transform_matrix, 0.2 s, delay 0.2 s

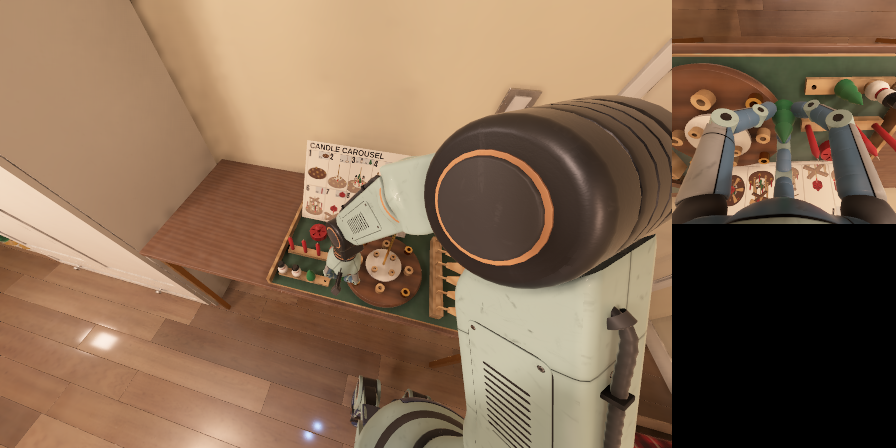R 323 281 102, 4 4 -100, 50 87 5, 21, tips 0 -18 146, 15 9 146, -16 9 146. Base. Camera 43 228 743, 57 15 -81, 25 -97 0
matrix: -0.867 0.497 0.036 0.323 0.498 0.866 0.039 0.281 -0.011 0.052 -0.999 0.102; gripper: 0.021; thumb: 0.000 -0.018 0.146; index: 0.015 0.009 0.146; middle: -0.016 0.009 0.146
base: 0.000 0.000 0.000

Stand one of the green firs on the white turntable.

matrix: -0.708 0.700 0.098 0.337 0.707 0.702 0.089 0.177 -0.007 0.132 -0.991 0.135; gripper: 0.006; thumb: 0.000 -0.011 0.143; index: 0.005 0.004 0.141; middle: -0.007 0.004 0.142
